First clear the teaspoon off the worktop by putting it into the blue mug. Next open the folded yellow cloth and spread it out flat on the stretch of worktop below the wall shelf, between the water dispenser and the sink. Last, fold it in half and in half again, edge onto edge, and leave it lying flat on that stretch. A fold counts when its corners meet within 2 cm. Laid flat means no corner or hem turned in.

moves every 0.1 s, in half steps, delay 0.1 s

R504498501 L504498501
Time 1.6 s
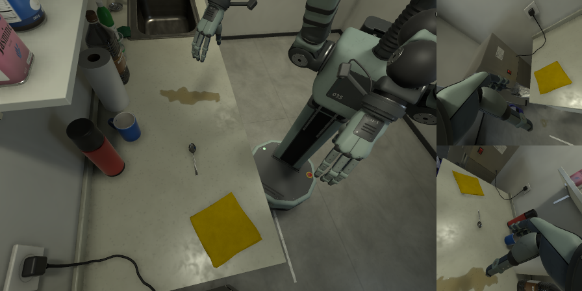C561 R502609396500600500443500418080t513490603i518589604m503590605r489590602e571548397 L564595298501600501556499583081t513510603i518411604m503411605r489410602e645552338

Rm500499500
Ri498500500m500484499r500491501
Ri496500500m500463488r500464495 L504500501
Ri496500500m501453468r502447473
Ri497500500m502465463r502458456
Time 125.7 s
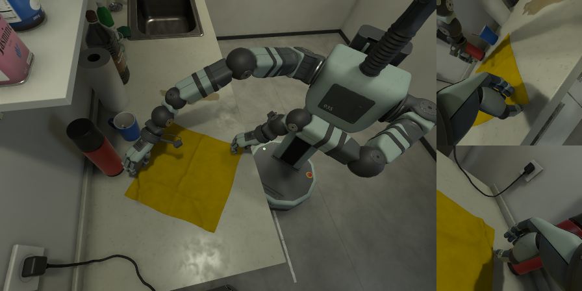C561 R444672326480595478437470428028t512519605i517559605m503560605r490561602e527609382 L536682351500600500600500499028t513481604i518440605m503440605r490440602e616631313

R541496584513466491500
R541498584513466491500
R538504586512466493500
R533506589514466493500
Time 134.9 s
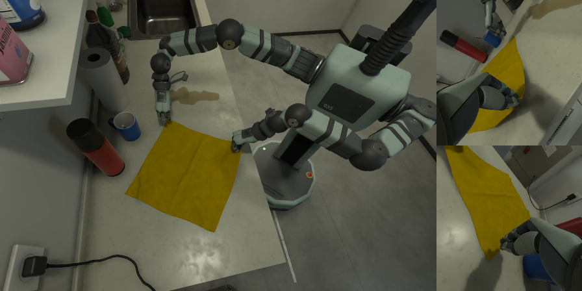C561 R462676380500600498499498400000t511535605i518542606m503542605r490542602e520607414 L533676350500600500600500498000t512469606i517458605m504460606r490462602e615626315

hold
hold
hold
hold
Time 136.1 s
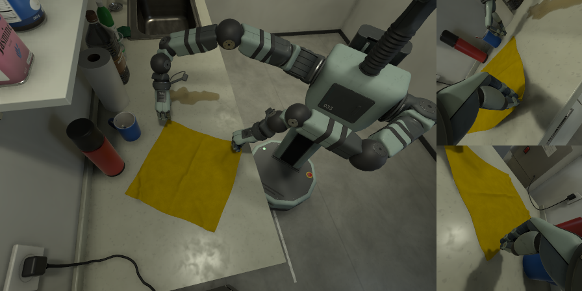C561 R462676380500600498499498400000t511535605i518542606m503542605r490542602e520607414 L533676350500600500600500498000t512469606i517458605m504460606r490462602e615626315

Rt502505499
Ri499497499
Rt501504499i500498500
hold
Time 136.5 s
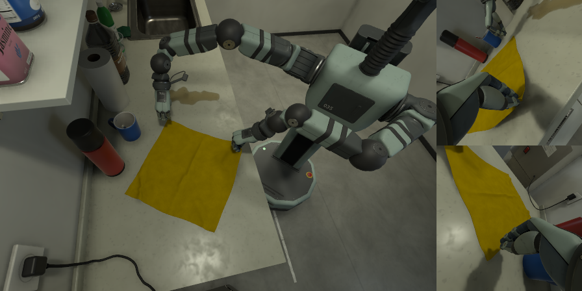C561 R462676380500600498499498400000t512536605i518543606m503542605r490542602e520607414 L533676350500600500600500498000t512469606i517458605m504460606r490462602e615626315

Rt501503499
Rt501502499i500499500
Rt501502499
hold
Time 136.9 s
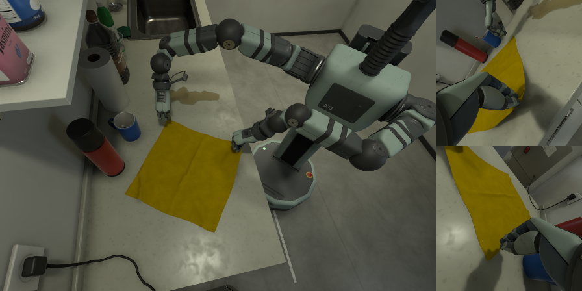C561 R462676380500600498499498400000t511535605i518542605m503542605r490542602e520607414 L533676350500600500600500498000t512469606i517458605m504460606r490462602e615626315

Rt501504499i499498499
Rt501505499i499497499
hold
hold
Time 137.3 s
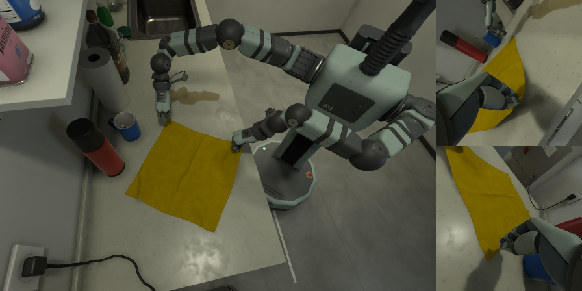C561 R462676380500600498499498400000t511536605i518543606m503542605r490542602e520607414 L533676350500600500600500498000t512469606i517458605m504460606r490462602e615626315

Rt501503499i500498499
Rt501502499
Rt501503499
Rt501504498
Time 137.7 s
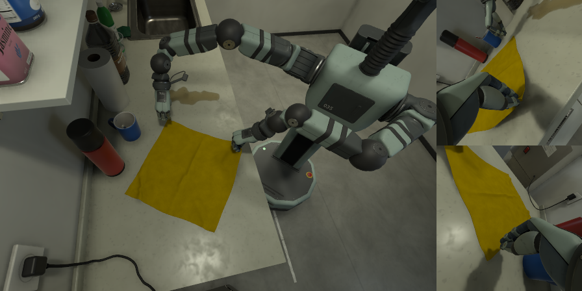C561 R462676380500600498499498400000t511536605i518542605m503542605r490542602e520607414 L533676350500600500600500498000t512469606i517458605m504460606r490462602e615626315

Rt501505498i499497499m500498499
hold
Rt501505499
R506502501500502500500t501503499i500499500m500501500r500502500
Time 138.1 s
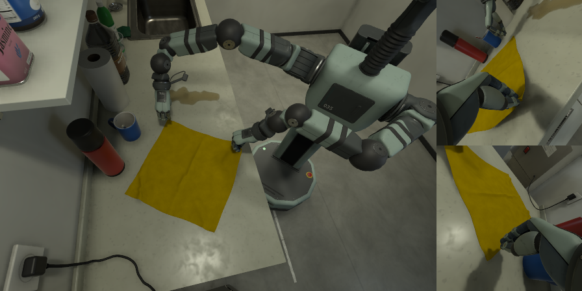C561 R462676380500600498499498400000t511536604i518543605m503542605r490542602e520607414 L533676350500600500600500498000t512469606i517458605m504460606r490462602e615626315

R509506504500508500500t501494500i500507501m500507500r500507500
R513508505502512500500t501484500i501513500m500514500r500516500
R515510506502514500500t501482500i501516499m500514500r500513500
R513512507500514500500i500513499m501512500
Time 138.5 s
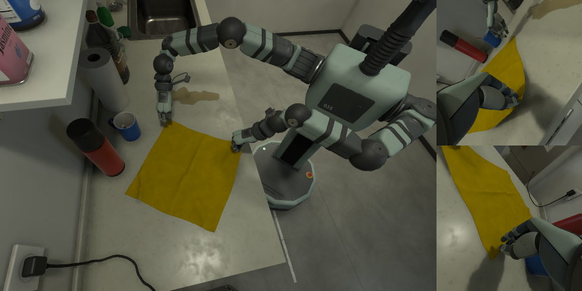C561 R463677381500600498494498400005t512531604i518548607m503548605r490550602e521604412 L533676350500600500600500498000t512469606i517458605m504460606r490462602e615626315

R511512507500512500500i499508499m501507500r500506500
R509514506502508500500
R507516504
R505520503500502500500
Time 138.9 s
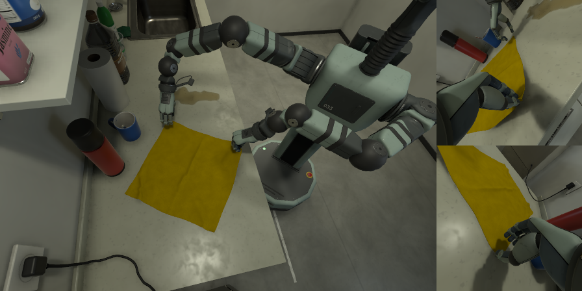C561 R465681382500600499485499401030t513518604i518561605m504561605r490561602e522601409 L533676350500600500600500498000t512469606i517458605m504460606r490462602e615626315

R504520501
R504516501
hold
hold
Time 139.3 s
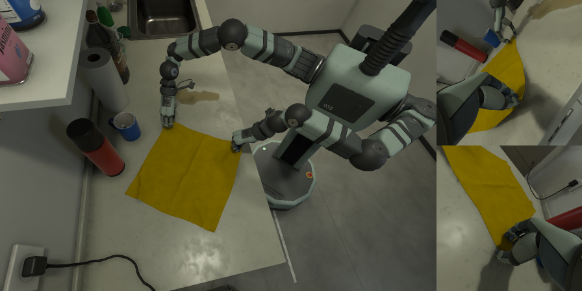C561 R465685382500600499485499401031t513517604i517561605m504561605r490561602e521603408 L533676350500600500600500498000t512469606i517458605m504460606r490462602e615626315

hold
hold
hold
R502498500
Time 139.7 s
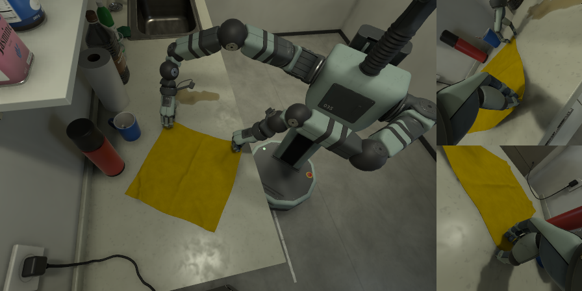C561 R465685382500600499485499401031t513517604i517561605m504561605r490561602e521603408 L533676350500600500600500498000t512469606i517458605m504460606r490462602e615626315

hold
hold
hold
R504500501
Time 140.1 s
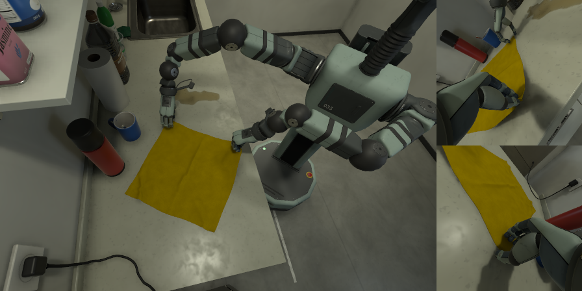C561 R465685382500600499485499401031t513517604i517561605m504561605r490561602e521604409 L533676350500600500600500498000t512469606i517458605m504460606r490462602e615626315

R502502500
R502504500
R504504499
R504504499
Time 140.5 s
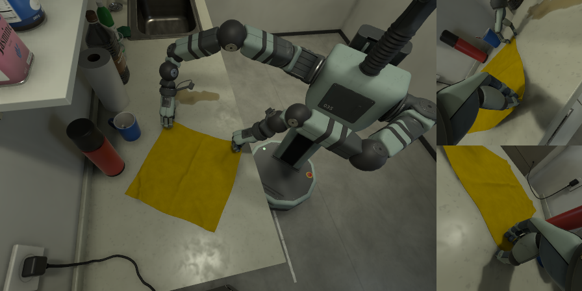C561 R465686382500600499485499401031t513517604i517561605m504561605r490561602e521604409 L533676350500600500600500498000t512469606i517458605m504460606r490462602e615626315

R504504499
R504504501t500503500i500497500m500497500r500496500
Rt500505500i500496500m500496500r500495500
Ri500496500m500496500r500495500
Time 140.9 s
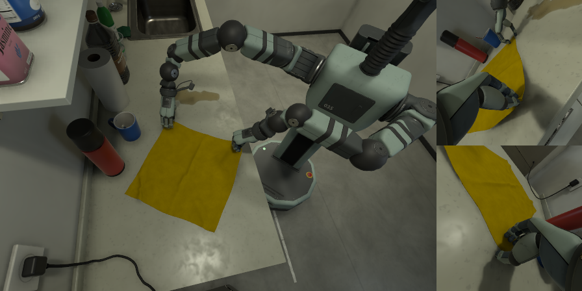C561 R465686382500600499485499401029t512517604i517559605m504559605r490559602e521605408 L533676350500600500600500498000t512469606i517458605m504460606r490462602e615626315

Ri500496500m500496500r500494500
Rt500505500i500496500m500496500r500494500
Rt500505500i500496500m500496500r500494500
R504502501t500506500i500496500m500496500r500494500
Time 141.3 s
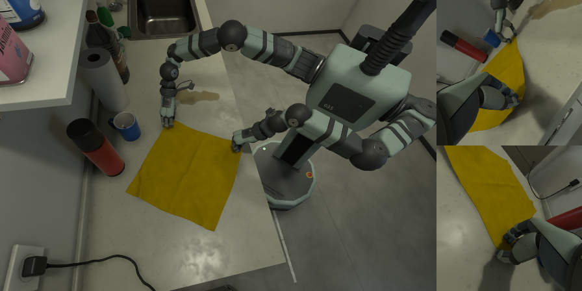C561 R465686382500600499485499401023t512518605i517555605m504554605r490552602e521605408 L533676350500600500600500498000t512469606i517458605m504460606r490462602e615626315

Rt501507499i500495500m500496500r500494500
Rt501508499i500495500m500496500r500494500
Ri500495500m500496500r500494500
Rt500505500i500495500m500496500r500494500
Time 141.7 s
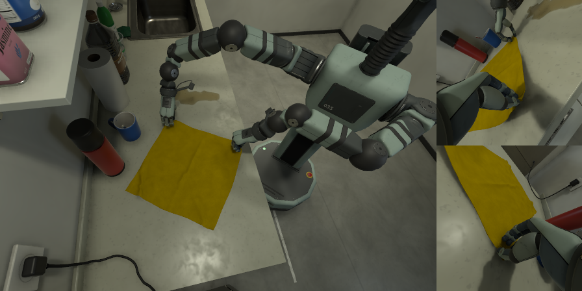C561 R465686382500600499485499401012t513524604i517549605m504549605r490545603e521605408 L533676350500600500600500498000t512469606i517458605m504460606r490462602e615626315

R503504503t500504500i500495500m500496500r500494499
R503504503t500504500i500495500m500496500
Rt500505500i500494499m500496500
Rt500505500i500494498m500496500
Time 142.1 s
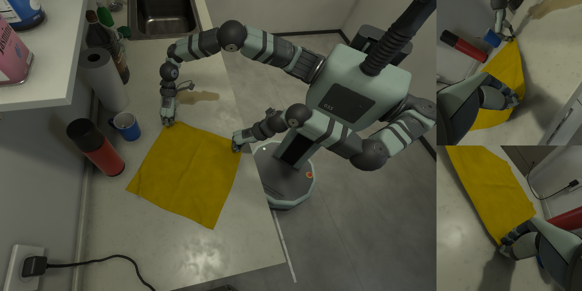C561 R465686382500600499485499401002t513529604i517544606m504544605r489538602e521605409 L533676350500600500600500498000t512469606i517458605m504460606r490462602e615626315

Rt500505500m500495500
Rt500501500m500495500
Rt500505498i500498499m500499499
Rt500511496i499495498m500498498
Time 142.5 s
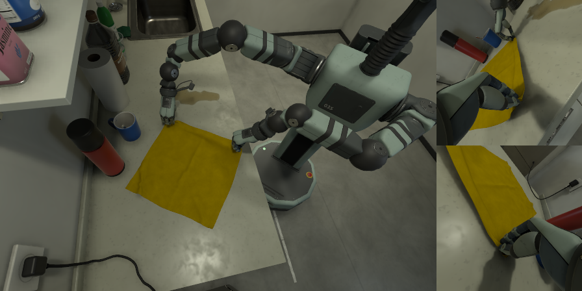C561 R465686382500600499485499401000t513530605i518542605m504540606r489538602e521605408 L533676350500600500600500498000t512469606i517458605m504460606r490462602e615626315

Rt501517494i499492497m500497498
Rt501517494i499491497
hold
hold
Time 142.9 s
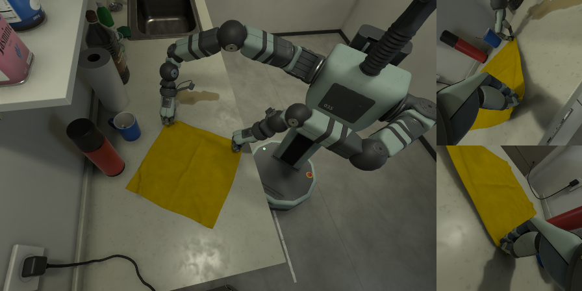C561 R465686382500600499485499401000t513537603i518541605m503539604r489538602e521605409 L533676350500600500600500498000t512469606i517458605m504460606r490462602e615626315

hold
Ri499492497m500497499
hold
Rt502511496
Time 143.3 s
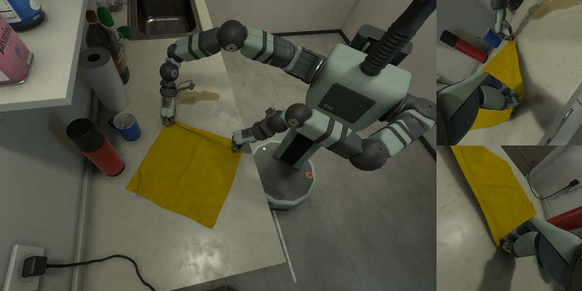C561 R465686382500600499485499401000t512537603i519540605m503539604r489538602e521605409 L533676350500600500600500498000t512469606i517458605m504460606r490462602e615626315

hold
Rt503511496
R502496500t503512496i498492497
R502486499
